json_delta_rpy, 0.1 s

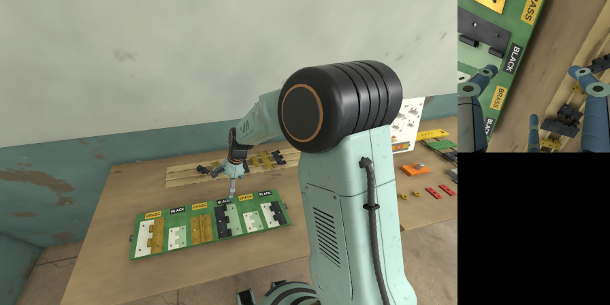R 447 116 932, 0 18 -98, 100 -10 -2, 126, tips 0 -73 148, 61 35 148, -61 35 148. Base. Head -12 46. Camera 51 194 1538, 68 -14 -72, -20 -98 0

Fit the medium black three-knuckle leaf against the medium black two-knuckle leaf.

{"arm": {"position": {"x": 12.6, "y": -25.3, "z": -0.7}, "rotation": {"roll": 0.7, "pitch": 2.1, "yaw": -10.5}, "grip": 0.92}}
